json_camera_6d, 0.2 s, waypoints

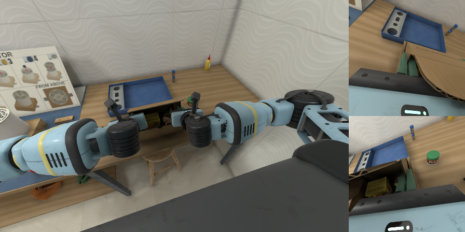R 21 -33 546, -24 -37 90, 97 -13 21, 2. L -175 4 501, -25 -25 93, 94 -30 18, 2. Base. Camera 1326, 0 -65 -76
{"right": {"position": [0.021, -0.033, 0.546], "rotation": [-0.039, -0.919, -0.392, 0.970, -0.130, 0.208], "gripper": 0.002}, "left": {"position": [-0.175, 0.004, 0.501], "rotation": [-0.232, -0.921, -0.311, 0.939, -0.296, 0.176], "gripper": 0.002}, "base": [0.000, 0.000, 0.000]}

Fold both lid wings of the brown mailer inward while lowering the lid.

{"right": {"position": [0.021, -0.033, 0.548], "rotation": [-0.043, -0.920, -0.388, 0.972, -0.130, 0.198], "gripper": 0.000}, "left": {"position": [-0.176, 0.007, 0.504], "rotation": [-0.239, -0.923, -0.301, 0.940, -0.297, 0.166], "gripper": 0.000}, "base": [0.000, 0.000, 0.000]}
